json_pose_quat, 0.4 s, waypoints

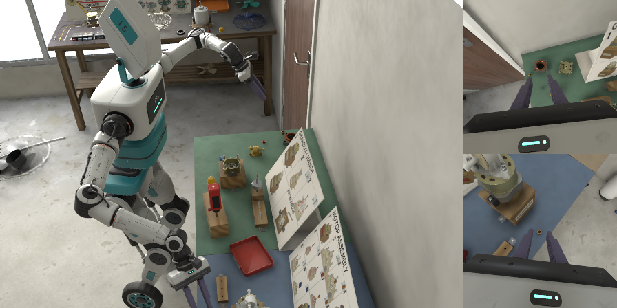R 466 -674 77, 35 -35 -87, -71 -70 0, 36. L 526 316 278, 52 8 -85, 16 -99 0, 40. Base. Camera 777 -1526 1456, -17 76 -63, 98 18 -4
{"right": {"position": [0.466, -0.674, 0.077], "rotation": [0.098, 0.892, -0.374, 0.236], "gripper": 0.036}, "left": {"position": [0.526, 0.316, 0.278], "rotation": [0.023, -0.958, -0.075, -0.275], "gripper": 0.040}, "base": [0.000, 0.000, 0.000]}

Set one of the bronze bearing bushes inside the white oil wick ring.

{"right": {"position": [0.465, -0.675, 0.069], "rotation": [0.100, 0.892, -0.372, 0.238]}, "left": {"position": [0.526, 0.317, 0.279], "rotation": [0.023, -0.959, -0.073, -0.272]}}
